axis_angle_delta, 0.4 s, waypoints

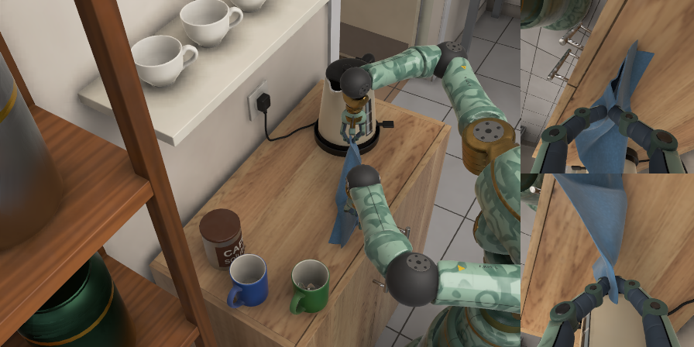R 265 -378 154, 0 0 -100, 96 -29 0, 0, tips 0 -2 98, 0 7 99. L 304 -191 112, -9 -28 -96, 95 -30 0, 0, tips 0 6 95, 0 -5 95. Camera 586 569 1130, -7 -67 -74, -98 18 -8

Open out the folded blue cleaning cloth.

right position: 0.0 0.0 0.0; thumb: 0.0 1.7 -1.0; index: 0.0 -2.7 -1.7
left position: 2.5 2.7 4.3; rotation: 0.96 -0.27 0.07 6.7; thumb: 0.0 -1.1 -0.6; index: 0.0 1.5 -0.8
